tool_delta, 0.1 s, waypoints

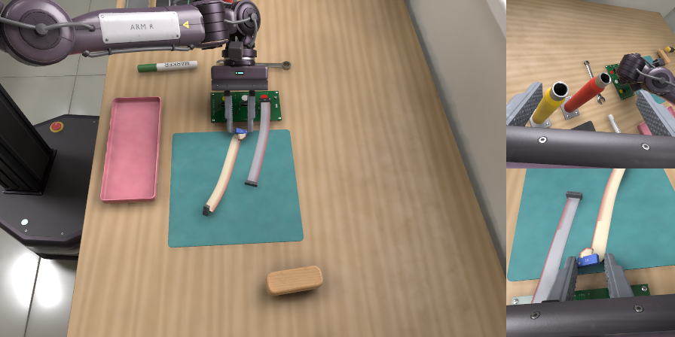R -4 674 470, 3 64 -77, -100 0 -4, 31. L -86 427 859, 61 56 -56, -40 -39 -83, 110. Camera 693, 3 87 48, 100 -3 0

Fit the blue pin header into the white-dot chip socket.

R500500500500500500500 L502501499500500500500
